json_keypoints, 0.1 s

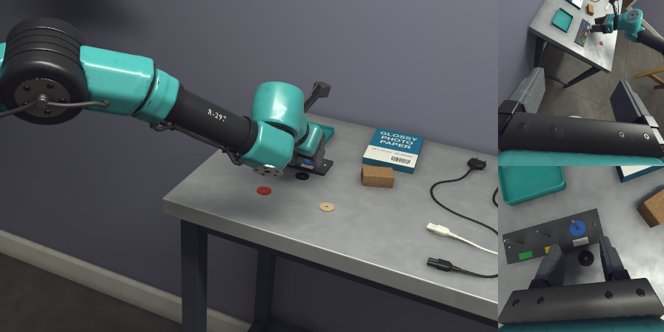R 876 17 51, 40 55 -73, 81 -58 0, 50. L 507 351 321, 72 -46 -52, -34 -89 31, 94. Camera 658 -1006 608, 9 86 -49, 100 -8 4
{"right": {"points": [828.2, -48.9, 138.8, 847.9, 37.8, 51.0, 904.5, -3.0, 51.2]}, "left": {"points": [420.3, 405.7, 382.9, 487.8, 300.3, 338.4, 526.3, 401.6, 302.8]}}

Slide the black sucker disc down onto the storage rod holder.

{"right": {"points": [829.2, -49.1, 132.8, 850.5, 36.5, 45.0, 903.9, -2.0, 45.2]}}
